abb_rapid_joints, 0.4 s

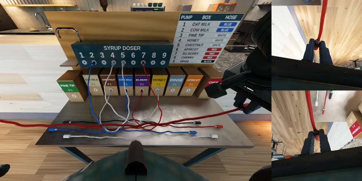R joints 149 58 -114 140 -67 112 -35, 273 -298 1105, 13 -48 -87, 96 28 -1, 14. L joints 54 104 -24 140 -90 115 -71, 258 441 1092, 15 48 -86, -96 28 -1, 14. Torso joints 367. Base. Head 0 41. Camera 113 0 1302, 75 0 -66, 0 -100 0
T_ROB_R: MoveAbsJ [148.8,58.3,-114.1,140.4,-66.5,112.2,-35.0], vmax, fine, tool0;
T_ROB_R: g_MoveTo 14.2;
T_ROB_L: MoveAbsJ [54.0,103.6,-23.6,139.9,-89.8,114.9,-71.3], vmax, fine, tool0;
T_ROB_L: g_MoveTo 14.2;
Set_torso [366.8];
Set_base [0.0,0.0,0.0];
Set_head [0.1,41.3];

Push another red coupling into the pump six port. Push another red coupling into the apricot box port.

T_ROB_R: MoveAbsJ [148.8,58.3,-114.1,140.4,-66.6,112.2,-35.0], vmax, fine, tool0;
T_ROB_R: g_MoveTo 0.1;
T_ROB_L: MoveAbsJ [54.0,103.6,-23.8,140.0,-89.9,114.9,-71.3], vmax, fine, tool0;
T_ROB_L: g_MoveTo 0.0;
